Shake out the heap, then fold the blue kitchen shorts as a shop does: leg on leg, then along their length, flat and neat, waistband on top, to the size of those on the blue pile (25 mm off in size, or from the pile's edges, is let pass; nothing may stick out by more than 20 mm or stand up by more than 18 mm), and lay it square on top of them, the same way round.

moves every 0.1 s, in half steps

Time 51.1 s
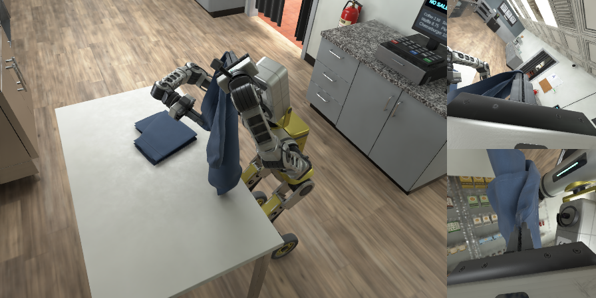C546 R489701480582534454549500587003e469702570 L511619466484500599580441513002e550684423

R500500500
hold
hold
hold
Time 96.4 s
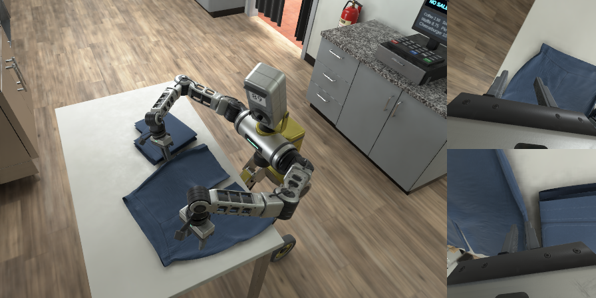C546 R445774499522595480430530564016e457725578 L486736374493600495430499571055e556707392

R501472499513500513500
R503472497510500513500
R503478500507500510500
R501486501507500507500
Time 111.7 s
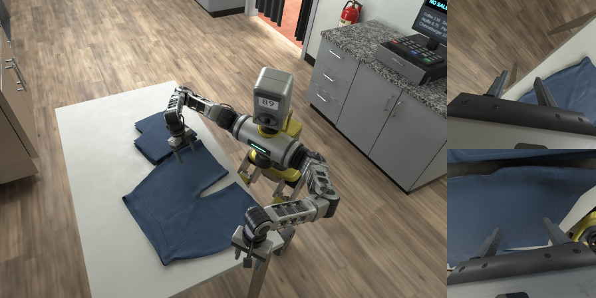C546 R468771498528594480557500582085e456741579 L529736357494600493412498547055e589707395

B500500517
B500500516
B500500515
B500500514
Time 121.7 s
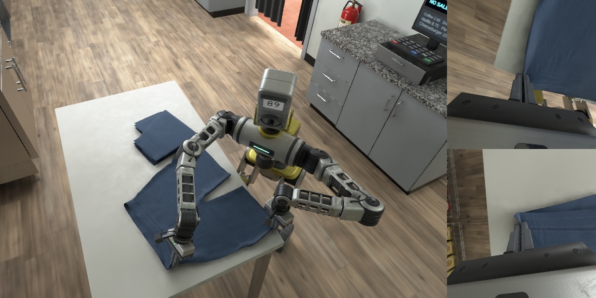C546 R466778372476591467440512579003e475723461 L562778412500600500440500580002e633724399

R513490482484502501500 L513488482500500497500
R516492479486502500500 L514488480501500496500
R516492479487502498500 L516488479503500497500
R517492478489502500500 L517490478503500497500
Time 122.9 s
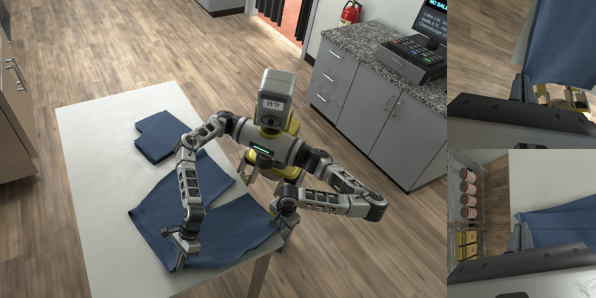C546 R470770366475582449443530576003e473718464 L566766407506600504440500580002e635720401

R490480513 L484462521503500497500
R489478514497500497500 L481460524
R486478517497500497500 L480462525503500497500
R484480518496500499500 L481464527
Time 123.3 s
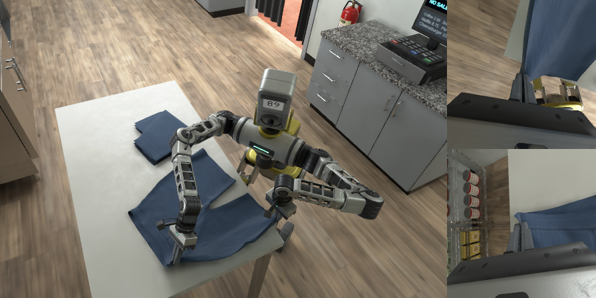C546 R468766369476582447443532576003e468715468 L563759412508600506440500580002e629715400

R487482518 L481466527503500497500
R487482518497502500500 L478468527503500497500
R486482517496502499500 L478472527
R486484517 L480474528500500497500e470472504
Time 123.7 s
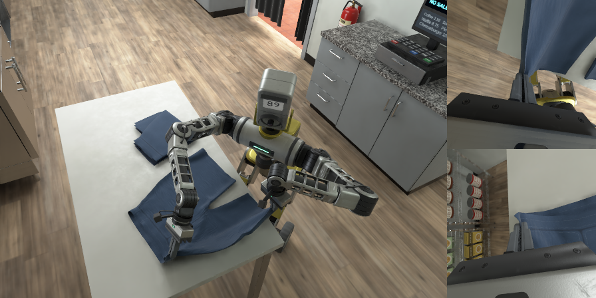C546 R465762373477580445444535575003e464711473 L558751419510599507440500580002e622710399

R486486520499500499500 L480476528501500496500e469472505
R484486521499500499500 L478476529e469476505
R483486520 L476476532e467478504
R484484521497500500500 L474476534501500499500e466478505
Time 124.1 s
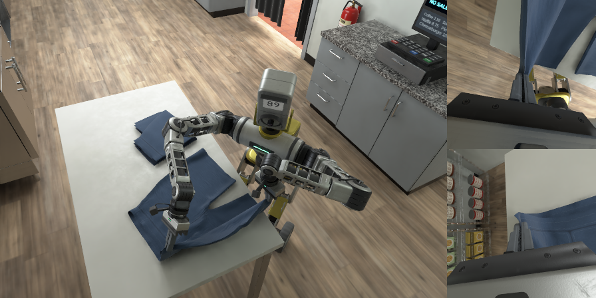C546 R461758378477580444444536575003e460709478 L553746426512599508440501580002e615705400

R483486522 L474476534503500497500e463476508
R481488524499500499500 L473478535
R481486524499500499500 L473478538501500499500
R481486524 L473480538503500497500
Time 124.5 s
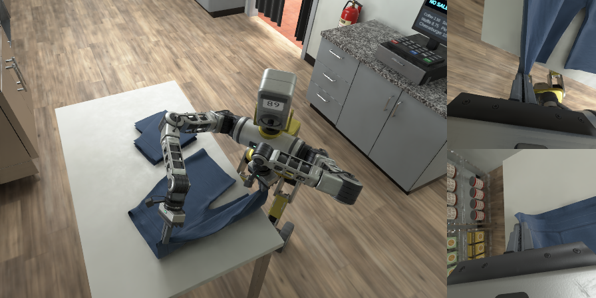C546 R458756382478579443444537574003e456708484 L547741432513599509440501580002e607699402

R480486525497500500500 L471480539
R478488527496500499500 L470480541501500499500
R480488528 L468480542501500499500e459476521
R480488528499500499500 L467482543e459476524
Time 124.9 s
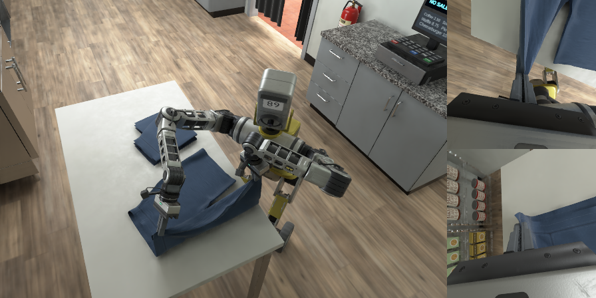C546 R453753389478578442444539573003e452707491 L540736443515598510440501580002e597695406

R478490527499500499500 L467484543503500497500e457480522
R478492527499502499500 L468486542e459484521
R481492524499502499500 L473490535e466486519
R486492520 L478492529
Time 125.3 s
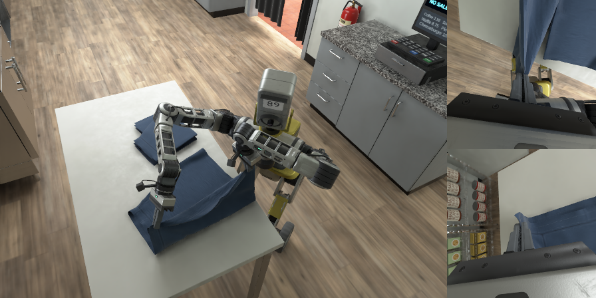C546 R449751395478578441445540573003e449707497 L533734451516598512440501580002e588691411

R489496514 L483494522501500499500
R491498508 L490496515
L496498507
R501498501
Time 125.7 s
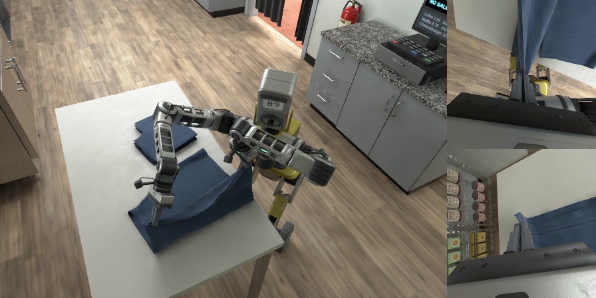C546 R447750396478578441445540573003e448707500 L531733454517598512440501580002e585690413

hold
R500500500497500500500
hold
R499500499500500500500
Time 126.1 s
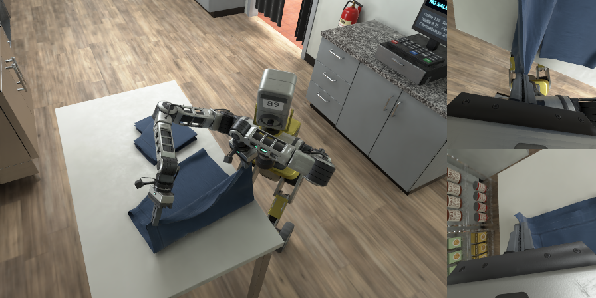C546 R447750396478577440445541573003e447707500 L531733454517598512440500580002e585690413

hold
R500500500
hold
hold
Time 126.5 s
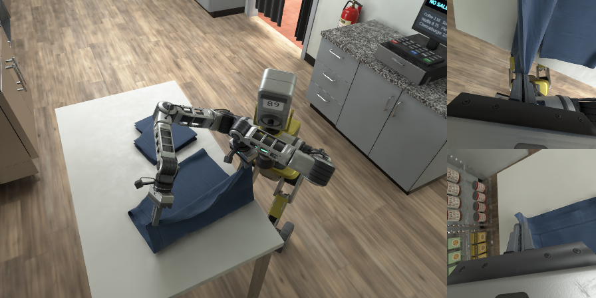C546 R447750396478578441445540573003e447707500 L531733454517598512440500580002e585690413

hold
hold
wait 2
R503500497 B500500498
R504500496 L501500499 B500500496
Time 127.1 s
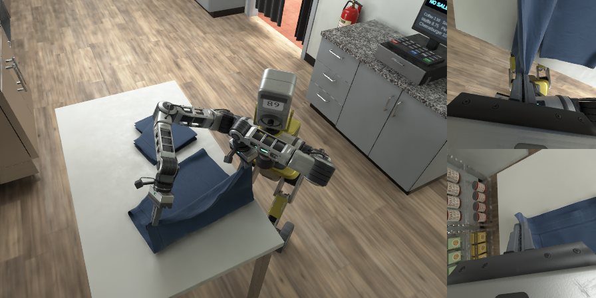C546 R447750396478578441445541573003e448707500 L531733454517598512440500580002e584690413

R504500496500498500500 B500500494
R506500492 L504500499500498500500 B500500492
R509500489499498499500 L506500497 B500500490
R513500487499496499500 L507498496500496500500 B500500488
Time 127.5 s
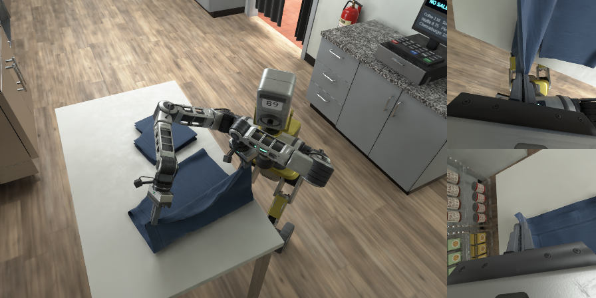C546 R446750397478578441446541574003e448707501 L531733454517598512441500581002e583690412

R514500483499496501500e509494486 L507498496500496500500 B500500486
R517498480499496501500 L509500494500496500500 B500500484
R521498476500494500500 L510500493500494500500 B500500482
R524500473500494500500 L511500494500494500500 B500500481
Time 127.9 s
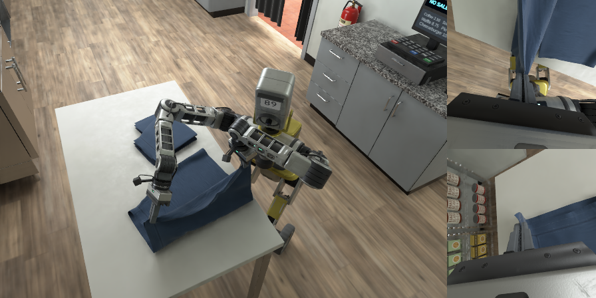C546 R445750399477578441447541574003e450706503 L530733455517598512442500581002e581690410

R526500472500494500500 L513500493500494500500 B500500480
R529498469499492499500 L514500492500492500500 B500500479
R530500468499492499500 L514500492501492499500 B500500478
R533500465500492500500 L516500490501492499500 B500500477
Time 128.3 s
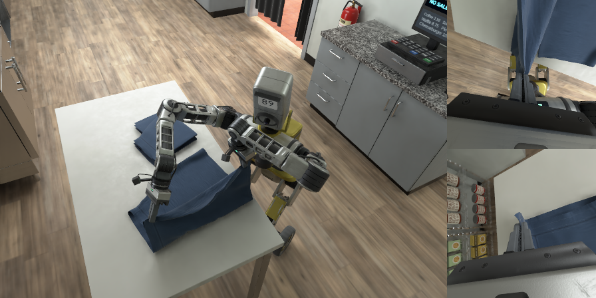C546 R444750400477578441448541575003e452707504 L530733455517598512443500582002e578690407

R533498462499492501500 L517500489500492500500 B500500477
R533500462499490501500 L517500489500490500500e526496495 B500500477
R536502462500490500500 L516500490500490500500 B500500477
R536500462499492499500 L517498489500492500500 B500500477
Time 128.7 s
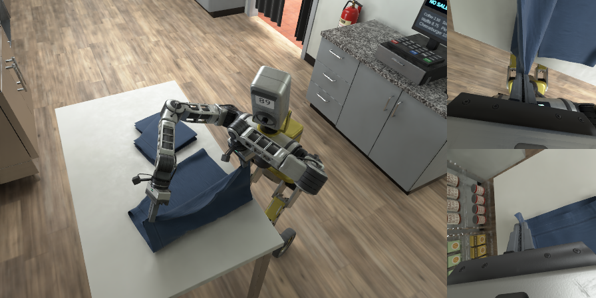C546 R444750400476578442447540575003e455708504 L530733455517598512442500582002e576690404

R534498461499492499500 L517498489500492500500 B500500477
R533500462500490500500 L517500489500490500500 B500500478
R534500464500490500500 L516500490500490500500 B500500479
R534498464499492501500 L516500490500492500500 B500500480
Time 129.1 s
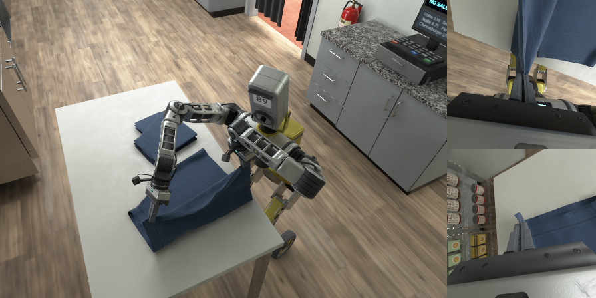C546 R444750400477578441447541575003e458709504 L530733455517598512442500582002e574691401

R533500465499492501500 L516500490500492500500 B500500481
R530500465500492500500 L516500490500492500500 B500500483
R527500468499492499500e519500471 L514500492500494500500 B500500484
R526500472499494499500 L511500492500494500500 B500500486
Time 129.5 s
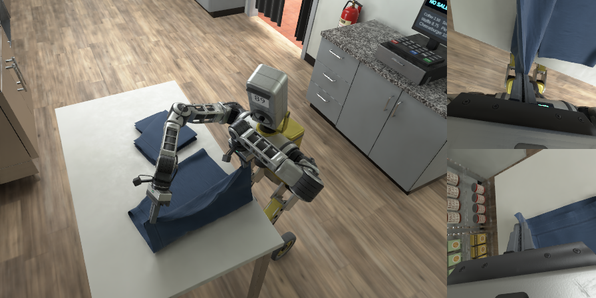C546 R445750399477578441447541574003e462710503 L530733455517598512442500581002e572692399

R523498475500494500500 L511498492500494500500 B500500488
R521500476500494500500 L513498493500494497500 B500500490
R519500479499494501500 L510500496501496499500 B500500492
R517500483 L507500496500496500500 B500500494
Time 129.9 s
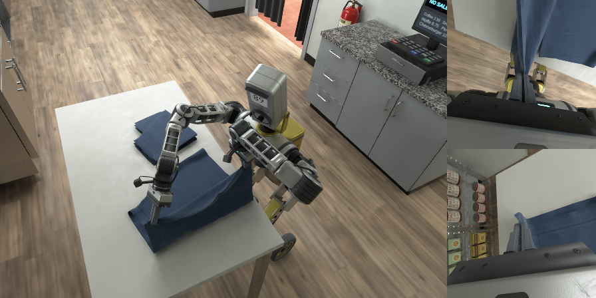C546 R446750397478577441446541573003e465711502 L531733454517598512441500581002e572693397

R513500487500498500500 L504500496 B500500496
R510500490 L504500496500498500500
R507500490500498500500 L504500499500498500500
R504500493 L504500499500498500500e507494501
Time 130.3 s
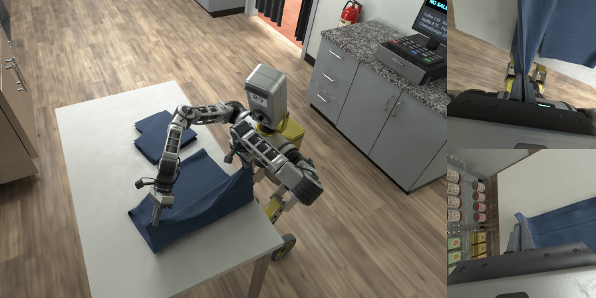C546 R448750396478578441445540573003e466711500 L532733454517598512440500580002e572693397

R504500496499498499500
hold
hold
hold
R500500500
L500500500
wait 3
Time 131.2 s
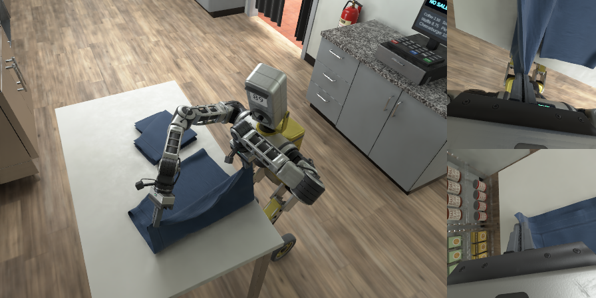C546 R448750395479577440444541572003e466712500 L532733454517598512439500580002e573692397

R499496501 L499492501
R499492501 L496484504
R497486503 L493476510
R496482504 L490468513
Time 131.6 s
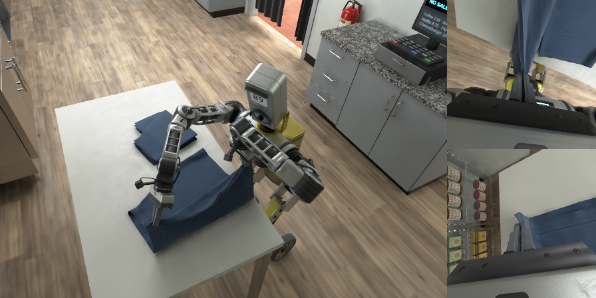C546 R448749395479577440444541572003e467711500 L531730455516598512439500579002e572691398

R491478508499502499500 L486462517501502499500
R490478510 L481458521
R489482511 L479464524501500499500e477478528
R487486513497500500500 L477474525501500499500e477480528
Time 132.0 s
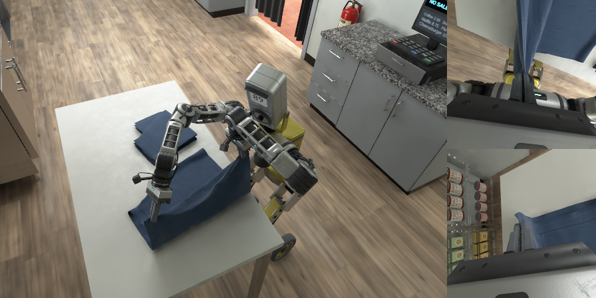C546 R446745398479577440445542573003e466709502 L527721459518598513440500580002e567687403

R489492514 L474486528e474486525
R487498515497500497500 L473496532501500501500e473492524
R484500518 L471502536503500503500e471492525
R483502520499500496500 L468502539e470492527
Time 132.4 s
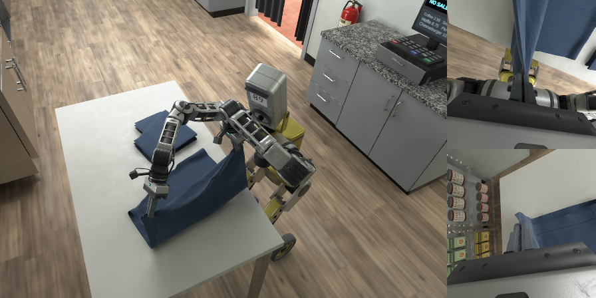C546 R443744401480577439446543572003e463709506 L521720466517598514440499580002e561684409

R483504520 L468502539501500504500e470492529
R481506521497500497500 L467504538e471494528
R480506522 L470504538503500506500e474496525
R479506524499500496500 L470508538504500507500e477498522
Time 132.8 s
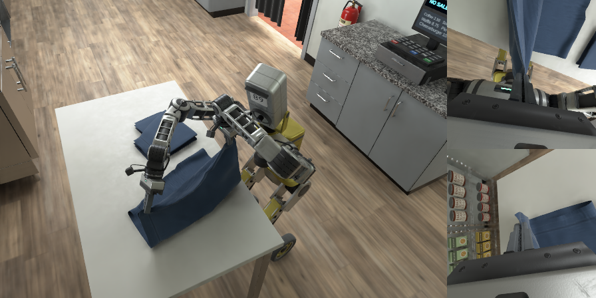C546 R439745406482576438447545571003e460710511 L514720475514598515440496580002e555683415

R481510524 L471512536504500507500e479500521
R480514525499498499500 L470518538504500507500e479500521
R478518527499498499500 L470522538503500509500
R478518527497500497500 L471524536503500509500
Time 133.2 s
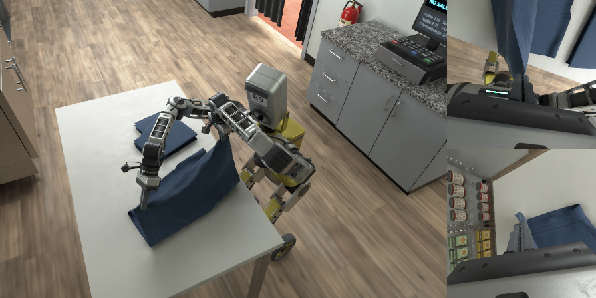C546 R434748411484576437447547571003e456712517 L507724483509598517440491580002e550683420

R481518524 L471526534506498509500
R481520524500500497500 L473526532506498509500
R483520520 L474526534503500509500
R483518520499500499500 L474528534503500509500
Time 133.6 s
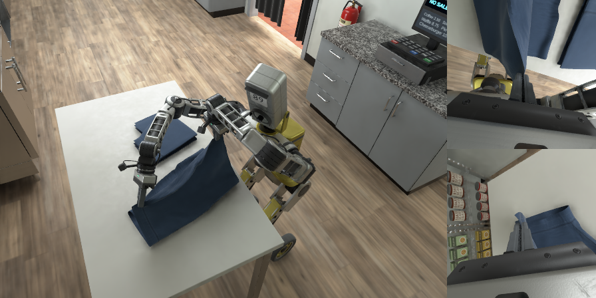C546 R430752417485576437448548570003e453715522 L501730490502598520441485579002e545684424

R486518517 L476530532503500509500
R486520517499500499500 L476532532503500509500e486502520
R486520517 L474534531503498509500
R486520517 L476534529503498509500
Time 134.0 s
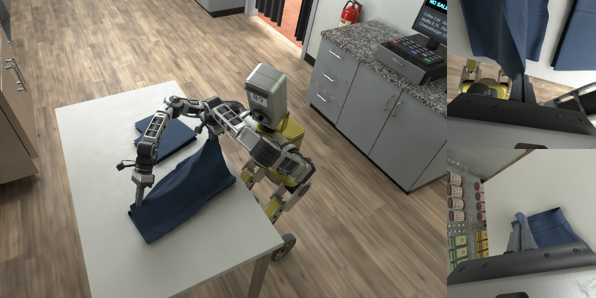C546 R427756421486576436448549570003e451718526 L496737497496598521441481578002e541685428

R487520513500498497500 L477534528504500507500
R487520513 L477536528504500507500
R489518514 L478536527503498509500
R490518513 L481534524501498507500
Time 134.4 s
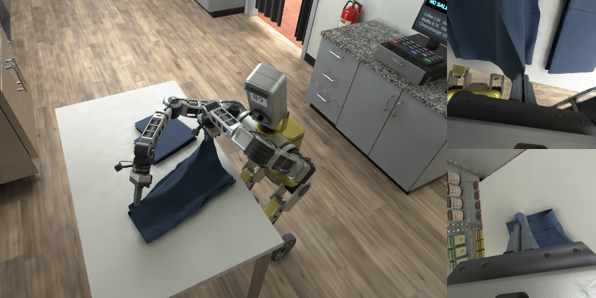C546 R424761424487576436448550569003e450721528 L490745504491597524442475577002e537687432

R491518511499500499500 L483534522501500507500
R490520510 L483536522503500506500
R490518510 L484536521503500506500e487506518
R491516511 L483534520503498506500
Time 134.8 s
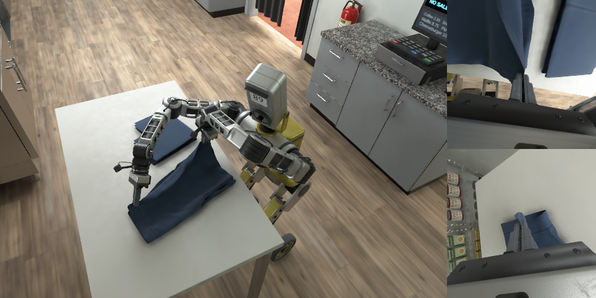C546 R422765426488576436448550569003e449723531 L487753508486596525443472577002e534689436

R493518510500500497500 L484534521503498506500
R494518508 L486536520
R494518508 L487534515501500504500
R494516508 L489532514503500506500
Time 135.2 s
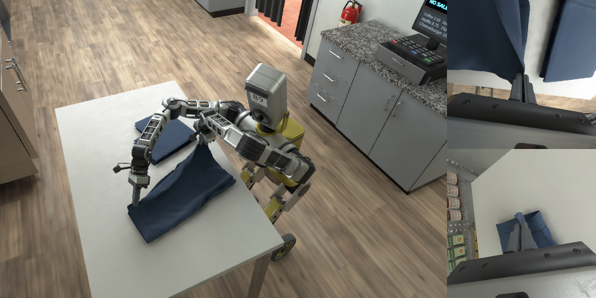C546 R421769428489576436449551569003e448725532 L483761513483595526443469576002e531692439

R494514506499498499500 L490528513503500506500
R496510504 L493522510
R497506503 L494516506501500501500
R500504500 L496510504
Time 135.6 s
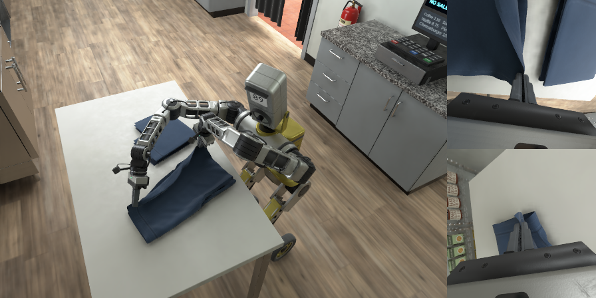C546 R420771429490576435448551569003e448727533 L482766515481594527444467576002e529694441

L497506503501500501500
hold
R500500500
hold
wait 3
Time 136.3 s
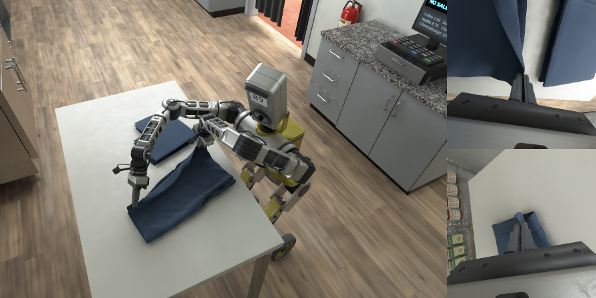C546 R420771429490576436448551569003e448727533 L481767515480594527444466575002e528694441

R501496499 L503492497
R503492497 L506486494499500499500
R504488496 L510478490
R504486493 L511472486499500496500
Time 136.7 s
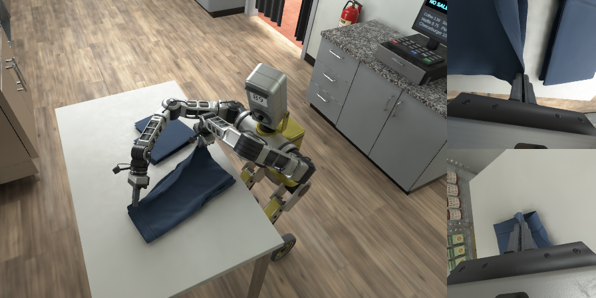C546 R420770429490576436448551569003e448726533 L482764514481594526444467576002e530693440

R507480490499502501500 L517464480499500493500
R509476489500502503500 L519458476499502493500e521482479
R510476487 L523454472497502494500e523480478
R510476487 L524454471497502494500e523486475
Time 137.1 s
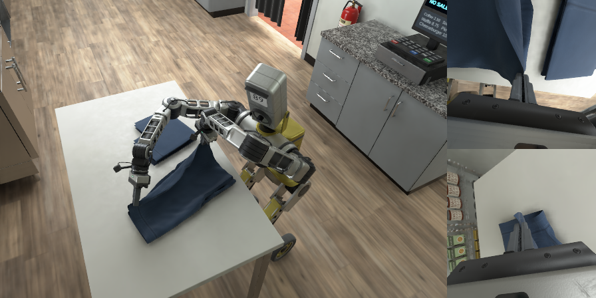C546 R422765426488576436448551569003e449724531 L486755508485596525443471577002e534689435

R511476486e507480487 L524456471497502491500e521488476
R513476485500502503500e507478487 L526456469497500491500
R514474483e506482483 L527454468497500491500
R516476482 L529458464496502490500
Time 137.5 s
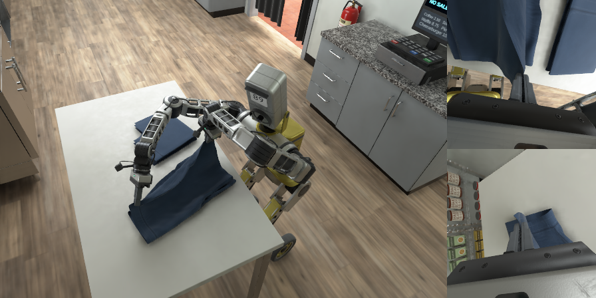C546 R425760423487576436448550570003e450720528 L492745502491597523442476578002e539686430

R514474480 L529458464496502490500
R517476480 L529458464497500491500
R517476480500500503500 L530460462499500490500
R516476479 L530464462497502489500
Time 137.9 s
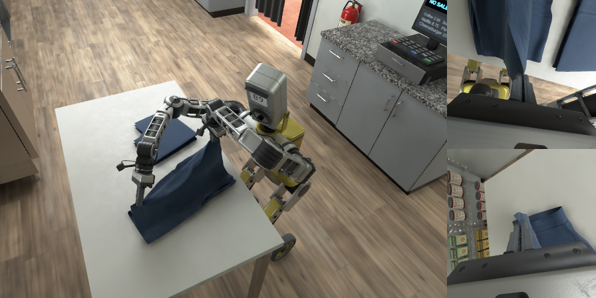C546 R429755419486576436448549570003e452717524 L499736493498598521441482578002e544685424

R516478479 L532466464496502490500
R519480479500502500500 L530468465497502491500
R521480476500502503500 L532470464497500491500
R520480475 L530470462496500490500e526492486
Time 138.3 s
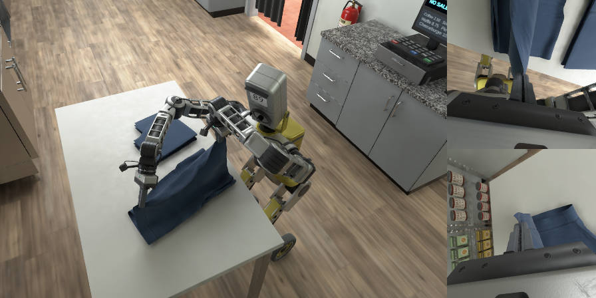C546 R433750414485576437448548570003e454714519 L505729485505598519440487579002e549684419

R519480473501500501500 L529472464496500490500
R520480475501500501500 L527474465497500491500
R522484473501500504500 L529478466497502491500
R519486476 L529480466497502491500
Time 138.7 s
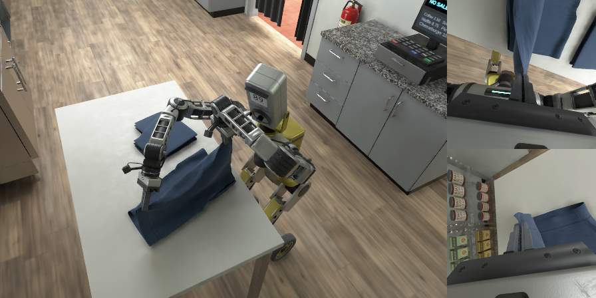C546 R437746408483576438447546571003e458712513 L512723477511598517440493580002e554683416

R516490479500502503500 L526482469496500493500
R516492482 L524486471497500494500e521496488
R517494483501500501500 L522488473499500496500
R513494485503500503500 L522488473499500496500
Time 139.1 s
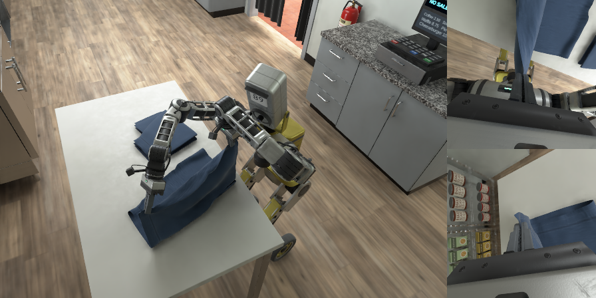C546 R441744404481576438447545572003e461710509 L517720470515598515440497580002e558683412

R511494486 L519490476
R510496487500500503500 L517490478497500497500
R509498489 L513494482
R506498492501502501500 L511496486
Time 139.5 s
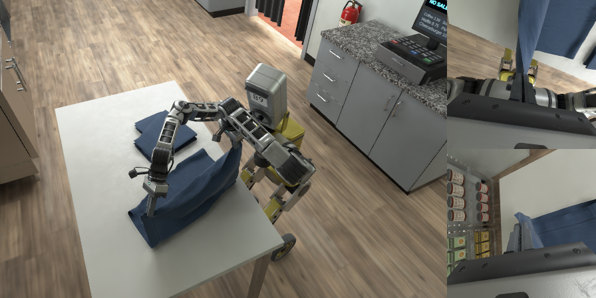C546 R443743401480577439446543572003e463709506 L521718465517598514440499580002e561684409

R504498496 L509498492500500497500
R503500497 L506498494
hold
hold
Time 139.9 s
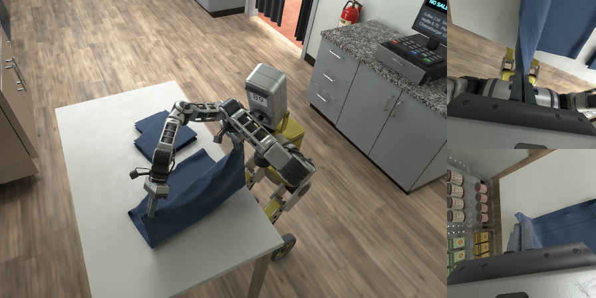C546 R444743400479577440446542573003e464709505 L522717464518597514440500580002e562684408

hold
hold
hold
hold
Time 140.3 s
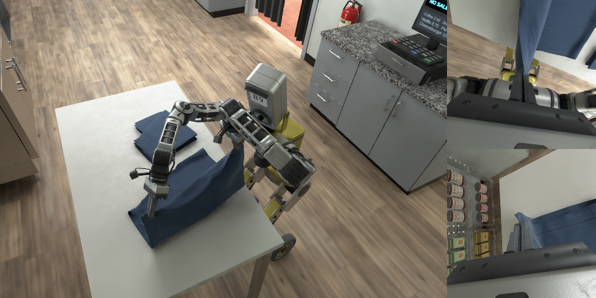C546 R444743400479577440446543573003e464709505 L522717464518597514440500580002e562684408

hold
hold
hold
hold
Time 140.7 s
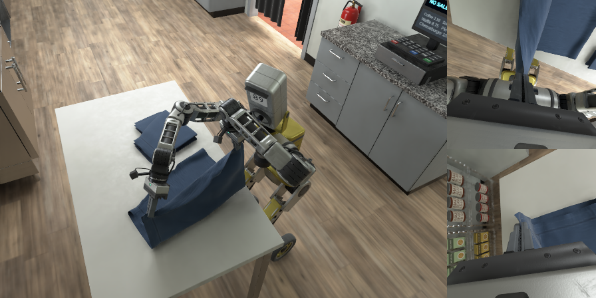C546 R444743400479577440446543573003e464709505 L522717464518597514440500580002e562684408

hold
hold
hold
hold
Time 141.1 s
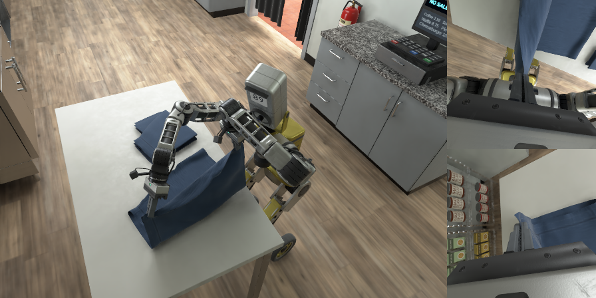C546 R444743400479577440446543573003e464709505 L522717464518597514440500580002e562684408

hold
hold
hold
hold
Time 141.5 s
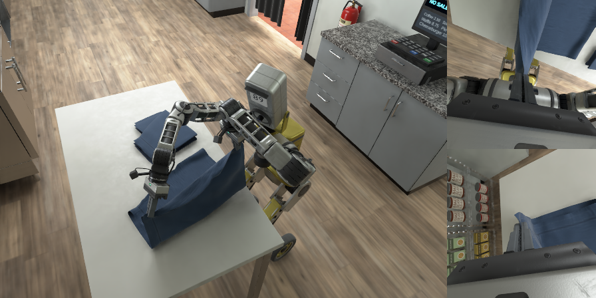C546 R444743400479577440446543573003e464709505 L522717464518597514440500580002e562684408

hold
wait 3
L499502501
R499500501 L496504504
R496502504 L493506510
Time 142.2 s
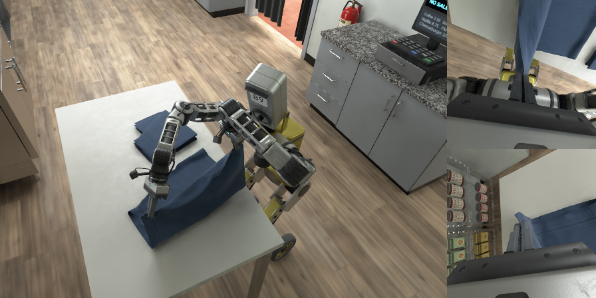C546 R444743401479577440446543573003e464709505 L522718465518597514440500580002e562684409

R493504507 L489506514499500501500
R494504508499498499500 L487510518500500503500e493494513
R493506510 L484512521
R491506511500500497500 L484514521500500503500
